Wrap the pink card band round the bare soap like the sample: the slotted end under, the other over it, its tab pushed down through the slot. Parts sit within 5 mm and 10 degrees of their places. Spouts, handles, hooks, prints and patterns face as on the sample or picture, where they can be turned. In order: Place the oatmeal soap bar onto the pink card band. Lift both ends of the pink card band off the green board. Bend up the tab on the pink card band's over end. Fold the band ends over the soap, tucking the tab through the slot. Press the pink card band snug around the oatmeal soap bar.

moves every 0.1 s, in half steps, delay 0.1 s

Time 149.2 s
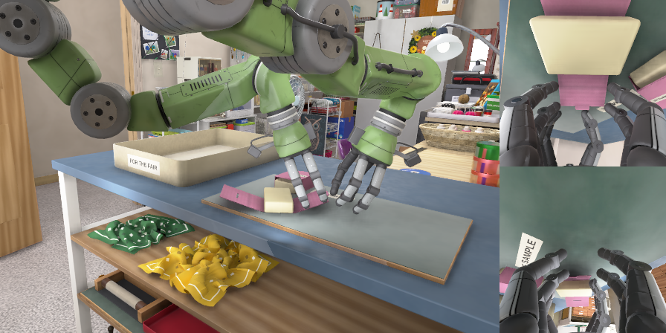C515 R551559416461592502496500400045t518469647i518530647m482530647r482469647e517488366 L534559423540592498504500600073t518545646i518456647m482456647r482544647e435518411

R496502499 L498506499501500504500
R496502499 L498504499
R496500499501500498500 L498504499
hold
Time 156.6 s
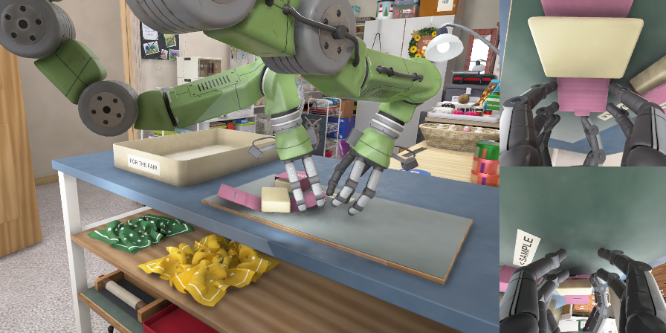C515 R549560416457590502495500400045t518469647i518530647m482530647r482469647e518488366 L533561423533594498505501600075t518546646i518455647m482454646r482546647e438517411

R496496499 L496496499500500492500t500496501i500509500m500510500r500490500
R494496498 L496494499499500489500t500493500i500510499m500510499r500490499
L496496501t500492499i500508499m500507499r500492499
Lt500494499i500508499m500507499r500493499
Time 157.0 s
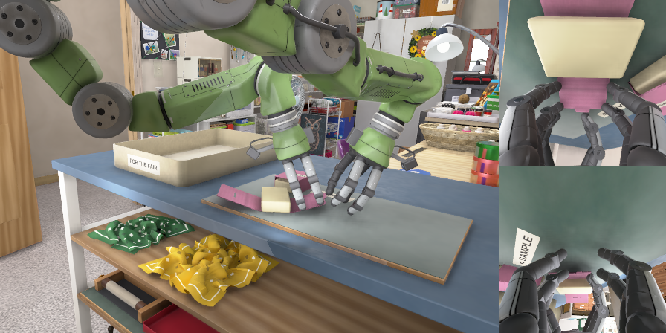C515 R549560416457590502495500400045t518469647i518530647m482530647r482469647e518488366 L533561423537593498505500600064t518542647i518462646m482463646r482538646e435518411

Lt500495500m500505500
Lt500496500i500505500m500502500r500499500
Lt500497500i500504500m500499501r500501501
Lt500498500i500503500m500497501r500503501
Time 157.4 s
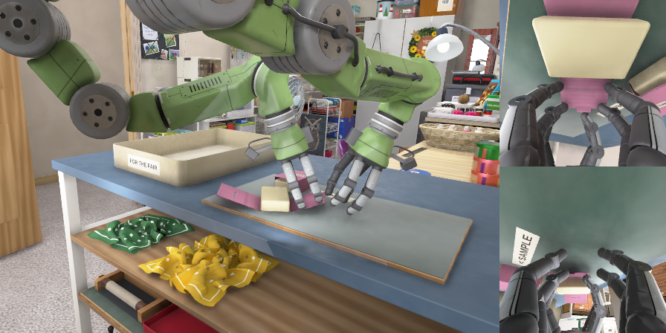C515 R549560416457590502495500400045t518469647i518530647m482530647r482469647e518488366 L533561423538592498505501600060t518539646i518463646m482469645r482532646e435518411

R496500499 Lt500499500i500502500
R494500500499500502500 Lm500498500r500502500
R492498500501500502500 Lm500498500r500502500
R492496498501500504500 Li500501500
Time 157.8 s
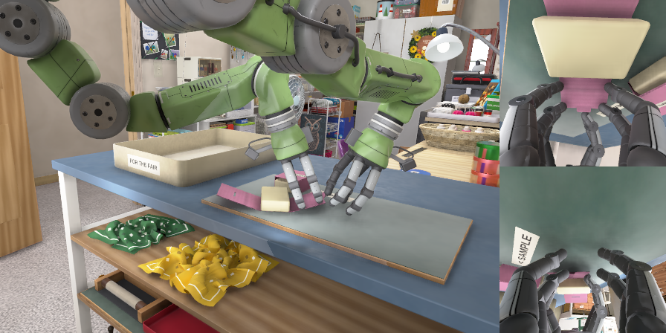C515 R548560417456590502495500400045t518469647i518530647m482530647r482470647e518488366 L533561423538592498505501600060t518539647i518464646m482466646r482535646e435518411

R492496498
hold
R494496500
R494496498 Lm500499500
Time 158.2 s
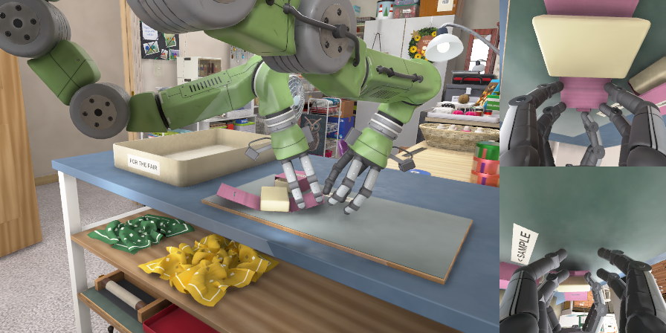C515 R547559417455589502495500400045t518469647i518530647m482530647r482469647e518488366 L533561423538592498505501600060t518539647i518463646m482466646r482535646e435518411

R494498498
R494498498
Lr500501500
hold
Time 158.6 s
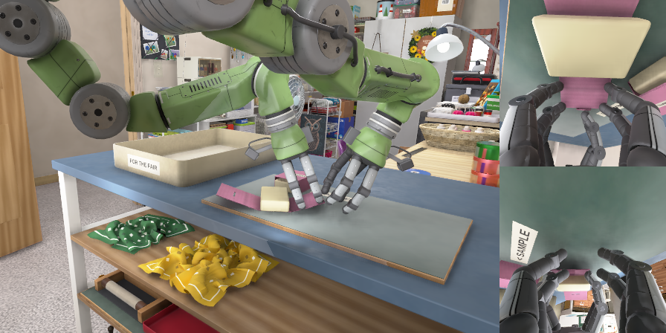C515 R547559416455589502495500400045t518469647i518530647m482530647r482469647e517488366 L533561423538592498505501600060t518539647i518463646m482465646r482535646e435518411

hold
hold
R501498498501500498500r500501500 Lt500501500i500499500m500498500r500502500
R504498499r500501499 Lt500504500i500495500m500494500r500506500
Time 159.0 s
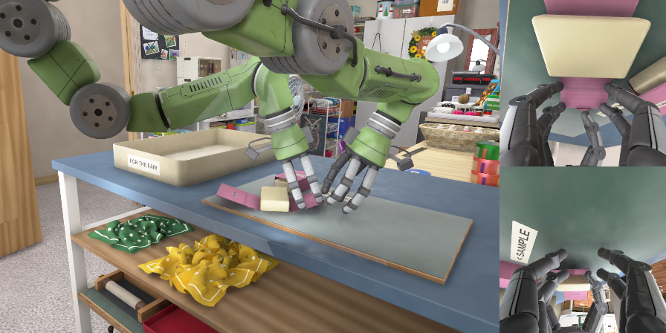C515 R547559416455589502495500400045t518469647i518530647m482530647r482469647e517488366 L533561423538592498505501600060t518539647i518463646m482465646r482536646e435518411

R504498499499500496500 Lt500508500i500490500m500489500r500511500
R504496499 L498498499t500508500i500489500m500489500r500511500
R502496499499500496500 L496492499501500498500m500492500
R501498498500500494500r500499501 L496486499501500496500
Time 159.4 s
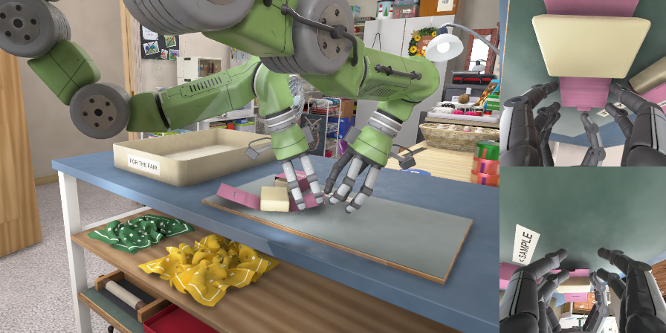C515 R548559417457590502495500400045t518469647i518530647m482530647r482470646e517488366 L533560423538592498505501600077t518547647i518454647m482454646r482546646e435518411

R499500498500500494500 L496484499500500494500
R499498498502500494500 L494486498500500494500
R498498499501500496500 L494490498
R498498499
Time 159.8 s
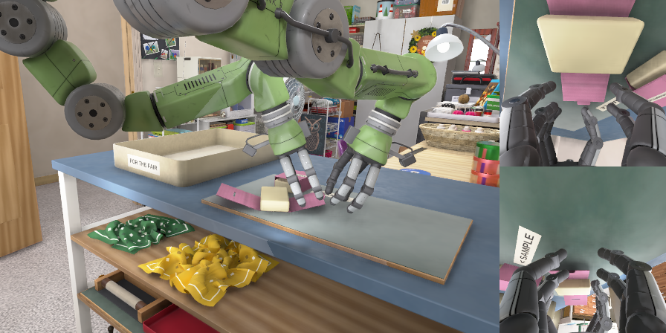C515 R549559416461592502495500400045t518469647i518530647m482530647r482469647e516489365 L532557423542591498505500600081t518548647i518452647m482452646r482548646e433518411

hold
hold
R498500501500500494500t500503500i500497500m500497500r500503500 L491492502t500496500i500503500m500503500r500497500
R498500506499500489500t500505500i500495500m500495500r500505500 L482484504t500491500i500509500m500509500r500491500
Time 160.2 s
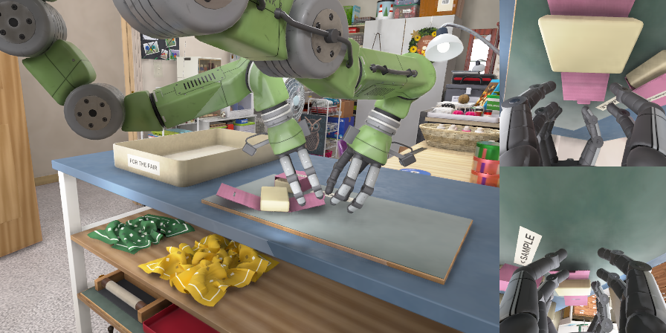C515 R549559417461592502495500400045t518469647i518530647m482530647r482469647e515489365 L532557423542591498505500600080t518548647i518452647m482452646r482548646e432518411

R498500508499500487500t500505500i500495500m500495500r500505500 L468480504499502502500t500488500i500512500m500512500r500487500
R498500508499502487500t500505500i500495500m500495500r500506500 L453480504500502508500t500490500i500511500m500511500r500489500
R496500507500502485500t500505500i500495500m500495500r500505500 L438484507502500515500t500497500i500506500m500506500r500494500
R498502508500500485500t500505500i500495500m500495500r500505500 L426488507503500521500t500499500i500501500m500501500r500499500
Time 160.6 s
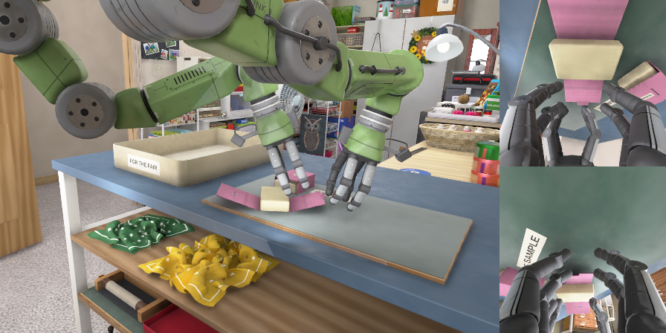C515 R549560419472596502494500400031t518477647i518524647m482523647r482476647e511492364 L522553425537593498506500600055t518536647i518464647m482464646r482536646e427518410

R498502506499500487500t500505500i500495500m500495500r500506500 L413492508502502525500t500498500i500502500m500502500r500498500
R498500508499502487500t500505500i500495500m500495500r500506500 L405496508501502527500t500494499i500508499m500508499r500492499
R498502508499500487500t500505500i500495500m500495500r500506500 L403498508501500527500t500499500i500502500m500502500r500498500
R496504507499500487500t500505500i500495500m500495500r500506500 L403500506501500527500m500499500r500501500
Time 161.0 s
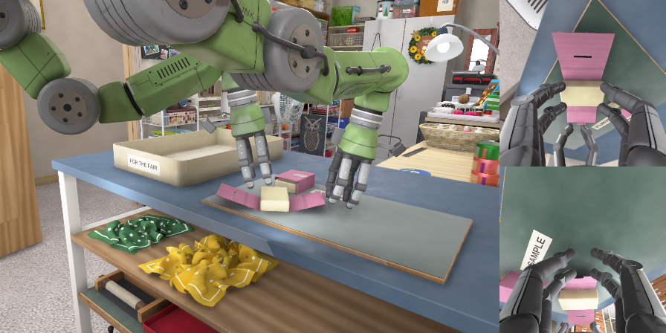C515 R549560420480598501493500400020t518482647i518519647m482518647r482482647e508494364 L505552426521598498506500600048t518532646i518468646m482468646r482531646e422516409

R496504507500500485500t500505500i500495500m500495500r500506500 L410502505502500523500
R496504507500500485500t500505500i500495500m500495500r500505500 L418506503503500521500
R496504507499500487500t500501499i500498499m500498499r500502499 L427514503501500519500i500499500
R494504507499500487500t500505498i500493497m500493497r500507497 L437520502502500517500
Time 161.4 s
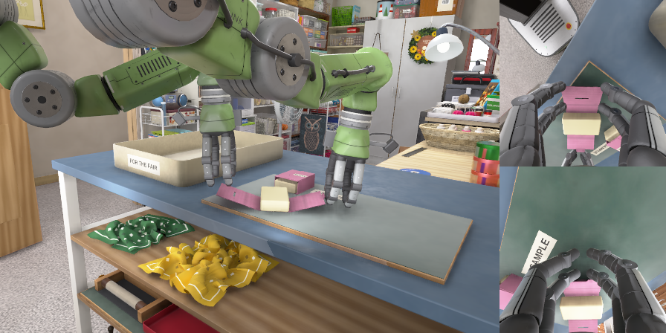C515 R549561422490599501493500400008t518489647i518513647m482513647r482489647e504496364 L486553427506600499506500600051t518534647i518467647m482466646r482534646e413513407

R495504503499500489500t500501500i500498500m500498500r500501500 L456526501
R495502503500500492500t500501500i500498500m500498500r500503500 L475530502
R496504501500500492500t500504499i500494498m500494498r500506498 L490532499
R496502499t500508497i500488495m500488495r500512495 L499532498
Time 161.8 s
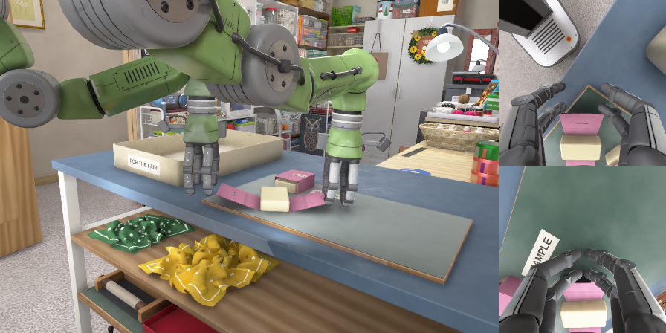C515 R548563423497600500493500400003t518490646i518510646m482509646r482492646e501498364 L478559428500600500506500600052t518534647i518466646m482466646r482534646e406513405

R494500498501500496500t500499501i500501501m500502501r500497501 L507522498
R492498498500500500500 L513508499
R490484499499500510500 L517486498500500492500
R487468501503500521500i500502501 L519468497498500483500
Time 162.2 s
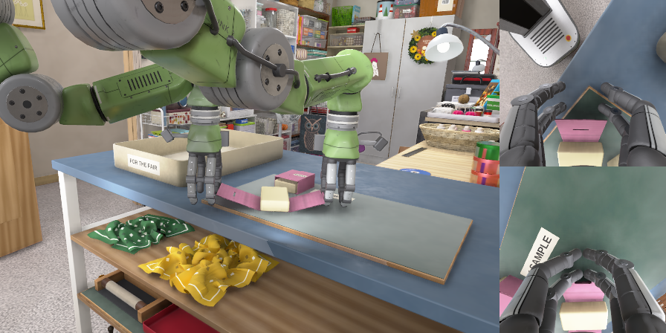C515 R547563423498600500493500400002t518491646i518509646m482509646r482491646e500499363 L480562428501600500506500600052t518534647i518466646m482466646r482534646e407515405

R484466500502500532500 L526460496498500477500
R484474498502500533500 L528462495498500477500
R490486499503500521500 L519478497500500485500
R496494499
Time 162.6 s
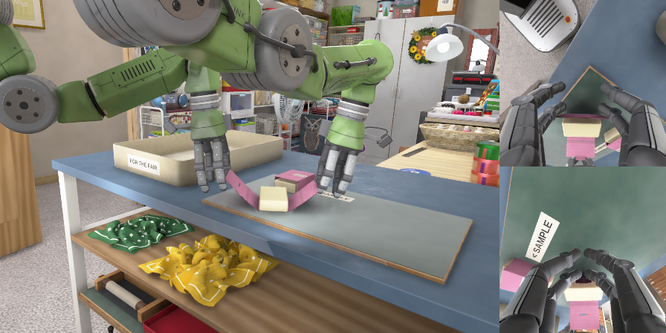C515 R544556424478597501493500400003t518491647i518510647m482510646r482490646e505494365 L486555427516599499506500600052t518534647i518466646m482466646r482534646e406515404

R497498497499500502500 L499498498
hold
hold
R484494500502500515500 L515492498499500487500
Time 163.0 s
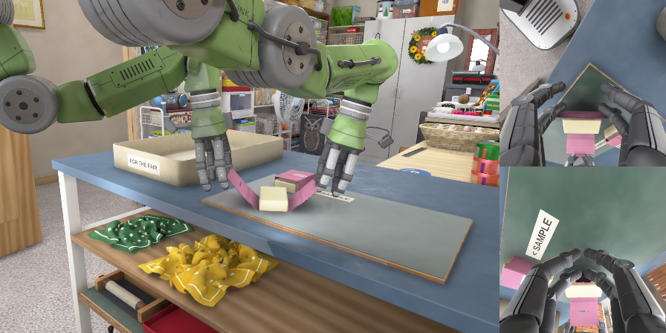C515 R544556423476597502493500400003t518491647i518510647m482510646r482490646e506493366 L486555427517599499506500600052t518534647i518466646m482466646r482534646e406515404

R471490501503500530500 L532486498498500477500
R469490500501500527500 L542488497498500477500
R471494501502500517500 L547496496497500479500
R473496501502500509500 L541500494499500479500
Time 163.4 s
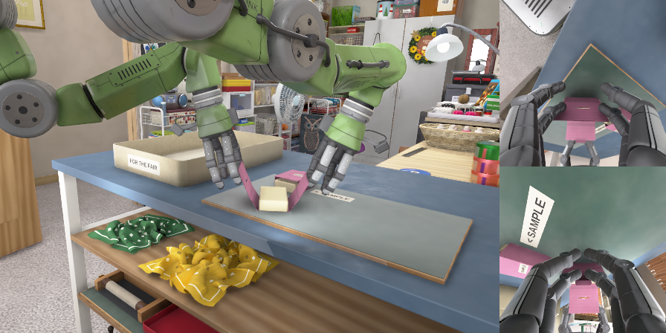C515 R538555424460592502493500400003t518491647i518510647m482510646r482490646e509491367 L494553427531595498506500600052t518534647i518466646m482466646r482534646e405517404

R477496500 L535502495499500481500
R482496497 L528502497499502487500
R488498499 L523504498500502492500
L513504497
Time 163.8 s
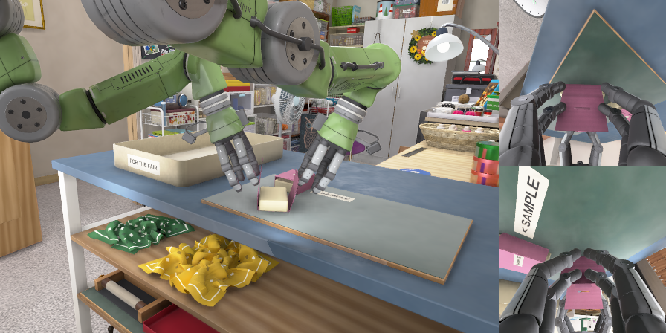C515 R533554424458591503493500400003t518491647i518510647m482510646r482490646e507492366 L502553426541591497507501600052t518534647i518466646m482466646r482534646e406519404

hold
hold
L498498499r500500501
L501498498
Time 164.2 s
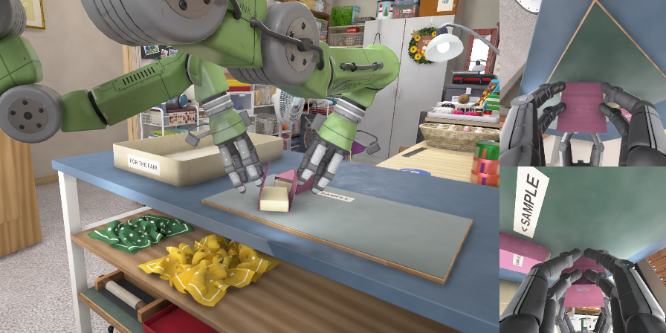C515 R533554424458591503493500400003t518491647i518510647m482510646r482490646e507492366 L503554426542591497507500600052t518534647i518466646m482466646r482534646e407519405

L507504498
R497498497 L515510498
L517514498
R496500499 L515514498
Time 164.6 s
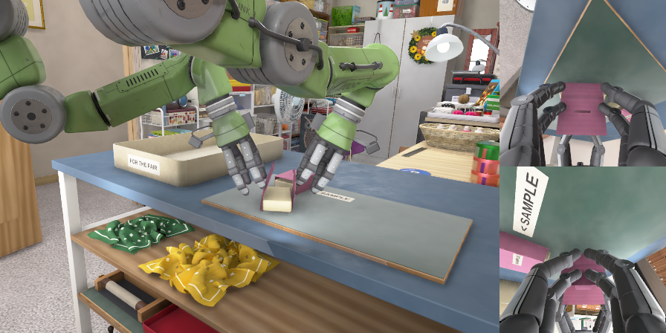C515 R533554424458591503493500400003t518491647i518510647m482510646r482490646e507492366 L505555426542591497507500600052t518534647i518466646m482466646r482534647e408520405

L511512497
L507510498
L503506497
L501504498
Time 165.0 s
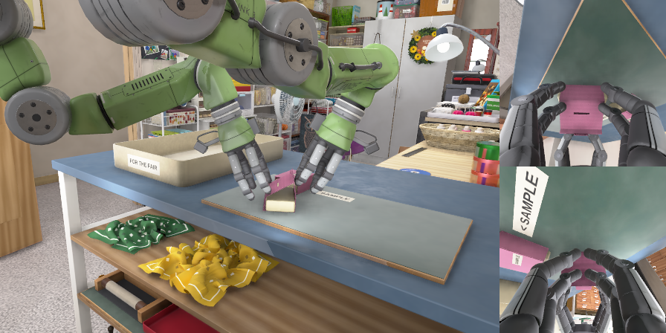C515 R533554424458591503493500400003t518491647i518510647m482510646r482491646e507492366 L507557426542591497507500600052t518534647i518466646m482466646r482534647e410520406

Rr500499501
hold
L501502498
L502498499m500500501
L505492497
L507492498
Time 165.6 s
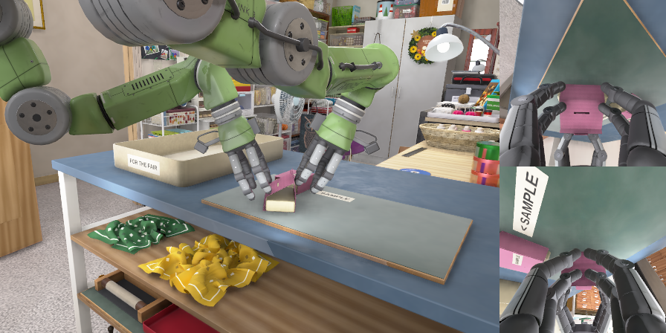C515 R533554424458591503493500400003t518490647i518510647m482510646r482491647e507492366 L508557426542591497507500600052t518534647i518466646m482466647r482534647e411520406

R499498498500502500500r500498500 L509494498m500501500r500500499
R501498498 L509500498
R502498499 L509506498
R507498498 L507508498
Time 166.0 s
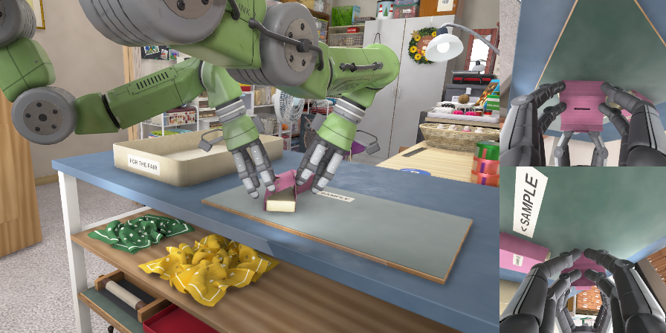C515 R533554424458591503492500400003t518490647i518510647m482510646r482490646e507492365 L510556426542591496507500600052t518534647i518466646m482466647r482534646e412520406

R509500498 L507510498r500500501
R507500498m500500501 L505510497
Lm500500501
Rr500500501
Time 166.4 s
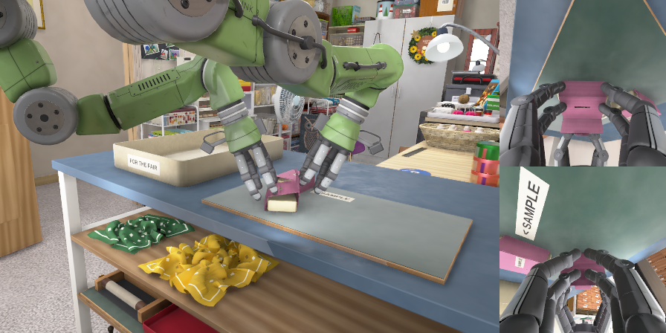C515 R535554424458591503492500400003t518490647i518510647m482509646r482489647e508491366 L511557426542591497507500600052t518534647i518466646m482467646r482534646e413520407

Rr500501500
Rm500501500 Lm500499500
R496496499
R492492500 L494504498
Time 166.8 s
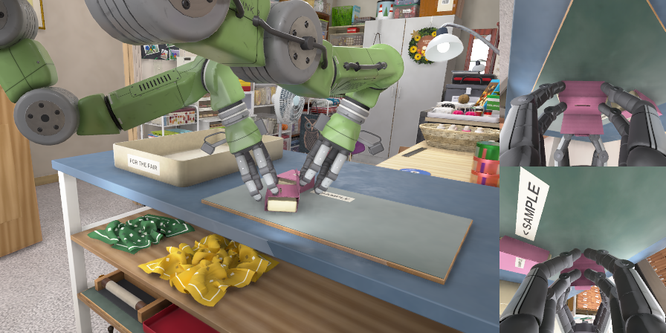C515 R535554424458591503492500400003t518490647i518510647m482509647r482489647e508491366 L511558426542591497507500600052t518534647i518466646m482467647r482534647e413520407

R487488501 L492504500
R481486501m500501500 L490504499
R477488500 L490504497r500501501
R473496499 L490504497
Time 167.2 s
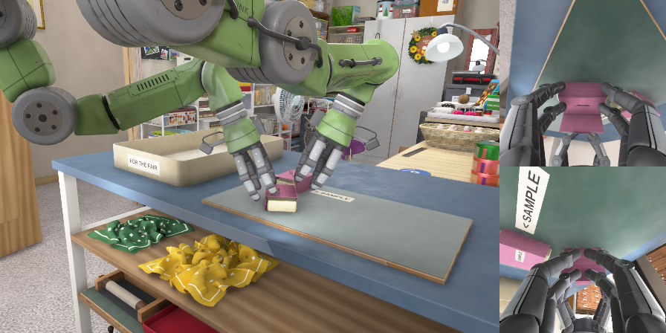C515 R532552424458591504492500400003t518490647i518510647m482510647r482490647e507491365 L510558426542591497507500600052t518534647i518466646m482466647r482533647e412520406

R473502501 Lm500499500
R475508502 L494502498r500501500
R481510501 Lm500500499
R490506499 Lm500501500
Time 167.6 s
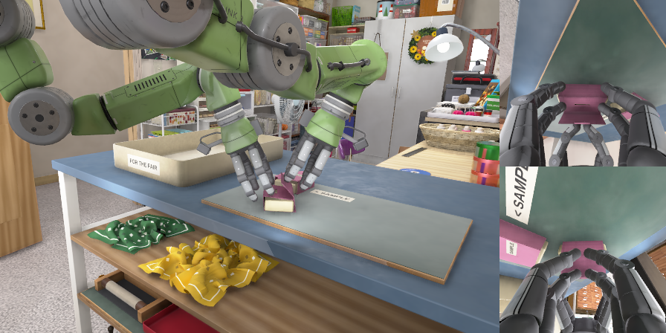C515 R527553425458591503492500400003t518490647i518510647m482510647r482490647e503493364 L509558426542591497507500600052t518534647i518466646m482466647r482534647e411520406

R496500499500498500500 L498502499
hold
hold
R494506498 L494502498
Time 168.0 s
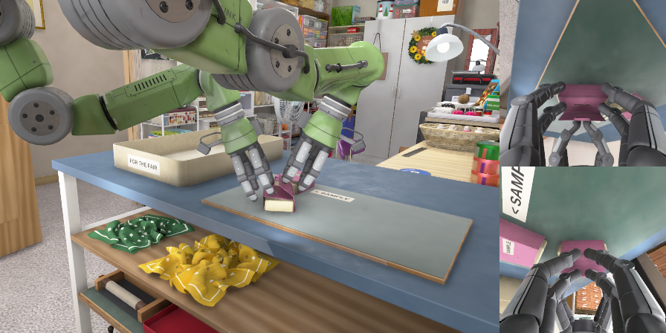C515 R526553425458591503493500400003t518490647i518510647m482511647r482490647e502494364 L509558426542591497507500600052t518534647i518466646m482466647r482534647e411520406

R488510499m500499500 L490504499
R488510499 L490504499
R492508500 L492502500
L494502498m500499500
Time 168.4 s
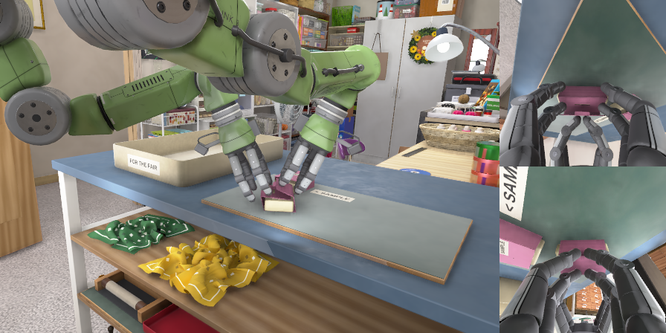C515 R524555425458591503493500400003t518490647i518510647m482510646r482490646e502495364 L508558426542591497507500600052t518534647i518466646m482466647r482534647e410520406

R498502499 L496502499
Rt500499500
Lr500501500
Rm500501500
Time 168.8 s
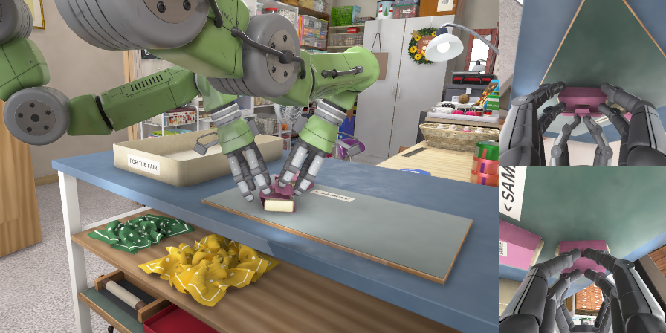C515 R524556425458591503493500400003t519490646i518510647m482510646r482490646e501495364 L507558426542591497507500600052t518534647i518466646m482466646r482534647e409520406

Lr500502500
hold
R498502499
R498504499i500501500 L498500499
R499504498
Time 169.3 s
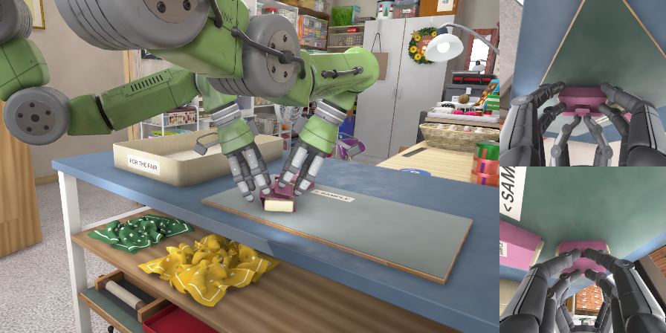C515 R524556425458591503493500400004t519490646i518510646m482510646r482490646e501495364 L507558426542591497507500600052t518534647i518466646m482466646r482534646e409520406

R497504497 L501498498r500501501
hold
hold
L498500499
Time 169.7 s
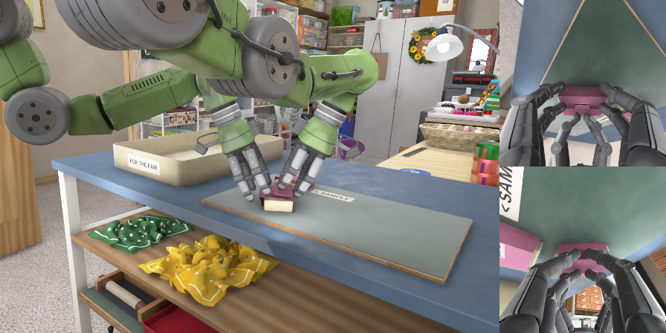C515 R524557425458591503493500400004t519490646i518510646m482510646r482490646e501496364 L507558426542591497507500600052t518534647i518466646m482466646r482535647e410520406

R498500499r500500501
hold
Lr500499500
R499502498t499499501 L501500498
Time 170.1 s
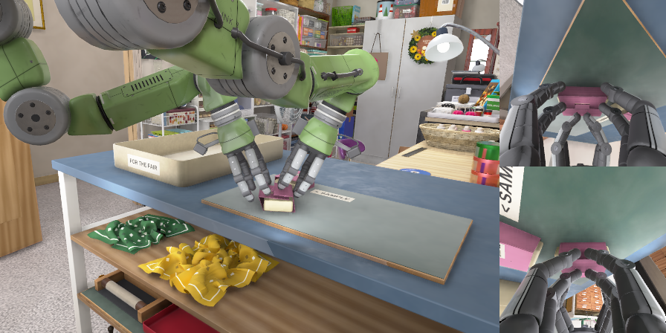C515 R524557425458591503493500400004t519490646i518510646m482510646r482490647e501496364 L507558426542591497507500600052t518534647i518466646m482466646r482535647e410520406

Ri500499500 L502498499
L507494498
R498500499 L511492499
R500500500 L513494497
